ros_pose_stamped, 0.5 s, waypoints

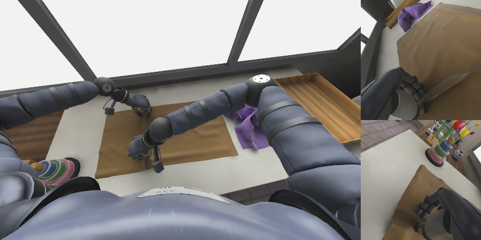R 249 167 15, 1 -1 -100, -18 98 -1, 11, tips 15 34 125, 21 61 125, 4 59 125, -13 51 122, -28 54 109. L 462 211 15, 1 1 -100, -22 98 1, 12, tips 15 -31 125, 21 -60 125, 4 -56 126, -13 -50 121, -28 -54 109. Base. Head 3 58. Camera 117 4 534, 53 3 -85, 6 -100 0
right_pose: {position: {x: 0.2489, y: 0.1670, z: 0.0151}, orientation: {x: -0.092, y: 0.996, z: -0.006, w: 0.004}}
right_gripper: {position: 0.0111}
right_thumb: {thumb_x: 0.0149, thumb_y: 0.0342, thumb_z: 0.1246}
right_index: {index_x: 0.0206, index_y: 0.0613, index_z: 0.1253}
right_middle: {middle_x: 0.0042, middle_y: 0.0592, middle_z: 0.1252}
right_ring: {ring_x: -0.0128, ring_y: 0.0513, ring_z: 0.1222}
right_little: {little_x: -0.0279, little_y: 0.0536, little_z: 0.1090}
left_pose: {position: {x: 0.4624, y: 0.2106, z: 0.0153}, orientation: {x: -0.111, y: 0.994, z: 0.004, w: 0.006}}
left_gripper: {position: 0.0124}
left_thumb: {thumb_x: 0.0146, thumb_y: -0.0308, thumb_z: 0.1252}
left_index: {index_x: 0.0208, index_y: -0.0605, index_z: 0.1253}
left_middle: {middle_x: 0.0039, middle_y: -0.0560, middle_z: 0.1256}
left_ring: {ring_x: -0.0128, ring_y: -0.0500, ring_z: 0.1215}
left_little: {little_x: -0.0277, little_y: -0.0540, little_z: 0.1092}
base: {forward: 0.0000, left: 0.0000, turn_left: 0.000}
head: {pan: 0.058, tilt: 1.013}

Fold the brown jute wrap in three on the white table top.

right_pose: {position: {x: 0.2511, y: 0.1613, z: 0.0096}, orientation: {x: -0.092, y: 0.996, z: -0.009, w: 0.003}}
right_gripper: {position: 0.0000}
right_thumb: {thumb_x: 0.0147, thumb_y: 0.0450, thumb_z: 0.1242}
right_index: {index_x: 0.0207, index_y: 0.0603, index_z: 0.1256}
right_middle: {middle_x: 0.0042, middle_y: 0.0496, middle_z: 0.1253}
right_ring: {ring_x: -0.0127, ring_y: 0.0470, ring_z: 0.1211}
right_little: {little_x: -0.0280, little_y: 0.0486, little_z: 0.1090}
left_pose: {position: {x: 0.4635, y: 0.2071, z: 0.0104}, orientation: {x: -0.111, y: 0.994, z: 0.005, w: 0.003}}
left_gripper: {position: 0.0000}
left_thumb: {thumb_x: 0.0146, thumb_y: -0.0351, thumb_z: 0.1242}
left_index: {index_x: 0.0208, index_y: -0.0525, index_z: 0.1256}
left_middle: {middle_x: 0.0038, middle_y: -0.0474, middle_z: 0.1257}
left_ring: {ring_x: -0.0127, ring_y: -0.0469, ring_z: 0.1220}
left_little: {little_x: -0.0277, little_y: -0.0490, little_z: 0.1091}
